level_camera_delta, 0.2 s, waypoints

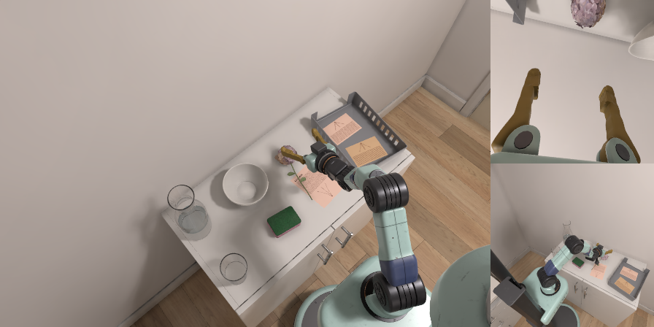R 108 977 580, -48 44 76, -84 0 -54, 100. Camera 1965, -5 88 46, 100 6 0

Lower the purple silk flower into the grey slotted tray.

R500519500
